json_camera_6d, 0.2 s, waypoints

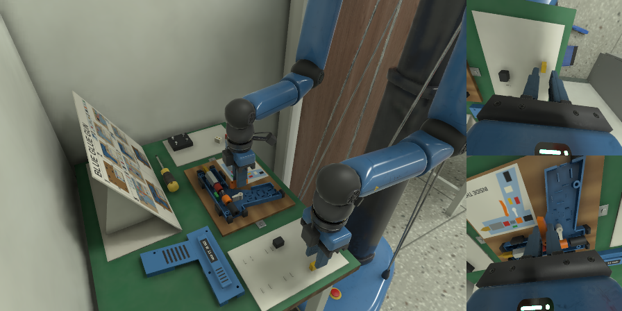R 19 72 870, 1 78 62, 40 57 -72, 14. L 188 226 669, 1 78 62, 42 56 -71, 23. Base. Camera 1432, -1 -78 -62
{"right": {"position": [0.019, 0.072, 0.870], "rotation": [0.917, -0.255, 0.307, 0.399, 0.568, -0.720], "gripper": 0.014}, "left": {"position": [0.188, 0.226, 0.669], "rotation": [0.909, -0.265, 0.323, 0.418, 0.561, -0.715], "gripper": 0.023}, "base": [0.000, 0.000, 0.000]}

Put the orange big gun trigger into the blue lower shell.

{"right": {"position": [0.018, 0.072, 0.870], "rotation": [0.917, -0.256, 0.307, 0.399, 0.568, -0.720], "gripper": 0.009}, "left": {"position": [0.187, 0.225, 0.669], "rotation": [0.909, -0.265, 0.323, 0.418, 0.561, -0.715], "gripper": 0.023}, "base": [0.000, 0.000, 0.000]}
